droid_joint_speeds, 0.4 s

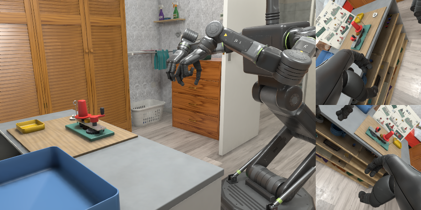R joints 82 41 -66 115 -122 83 -131, 498 -106 187, 0 0 -100, 94 34 0, 43, tips 15 18 124, 24 76 125, 6 77 125, -10 40 66, -21 39 59. L joints 77 34 -57 105 54 -87 39, 541 100 197, 0 0 -100, -94 35 0, 41, tips 15 -19 124, 24 -75 125, 6 -75 125, -10 -40 66, -21 -39 59. Torso joints 229. Base. Camera 1025 1038 361, -34 -91 -24, -94 35 -3

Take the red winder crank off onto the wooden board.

[0.01, -0.01, 0.00, 0.00, 0.00, 0.01, 0.00, 0.48, 0.000, -0.010, 0.000, 0.000, 0.006, 0.000, 0.000, 0.004, 0.000, 0.000, 0.000, 0.000, 0.000, 0.000, 0.000, 0.00, 0.00, 0.00, 0.00, 0.00, 0.00, 0.00, 0.54, 0.000, 0.000, 0.000, 0.000, 0.000, 0.000, 0.000, 0.000, 0.000, 0.000, 0.000, 0.000, 0.000, 0.000, 0.000, 0.000, 0.000, 0.000, 0.000]
